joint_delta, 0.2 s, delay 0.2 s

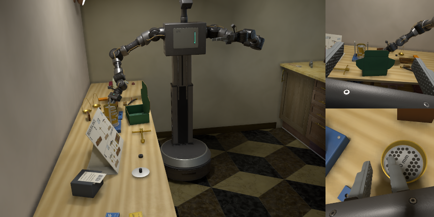R joints -8 67 -34 90 1 -47 -74, 401 -671 889, 47 -53 -71, -75 -66 0, 26. L joints 56 62 -39 120 -32 36 -105, 454 170 1387, 1 -100 -7, -99 -1 -13, 110. Torso joints 922. Base. Camera 2536 -420 1637, -93 8 -35, 10 99 -3

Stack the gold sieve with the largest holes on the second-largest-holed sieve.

R540459485423505540465500 L500500500499500500500500 B500500500
